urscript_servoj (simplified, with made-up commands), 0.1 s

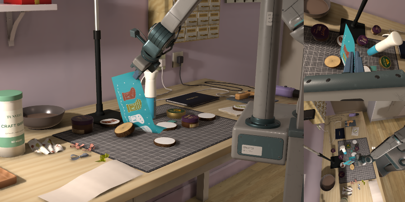R joints -78 36 6 106 81 -27 91, 222 620 221, 47 56 -69, 88 -29 37, 2. Torso joints 550. Camera -1199 56 516, 91 33 -25, 34 -94 1
servoj([-1.3693, 0.6258, 0.1104, 1.8523, 1.4161, -0.4670, 1.5947])
rq_move(251)
set_torso([0.550])

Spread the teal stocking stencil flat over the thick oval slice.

servoj([-1.3007, 0.5535, 0.1000, 1.8584, 1.5045, -0.4034, 1.4452])
rq_move(245)
